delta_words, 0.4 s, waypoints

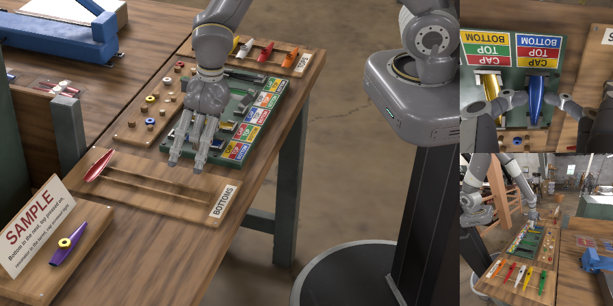R -50 967 1328, -7 100 -3, -34 -5 -94, 26, tips 0 -26 158, 30 123 158, 0 24 160, -30 124 158. Base. Camera 976, 0 60 80, 100 -1 0

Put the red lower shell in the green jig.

R up 4 close 1t500500500i500501499m500500500r500502498 B500500500
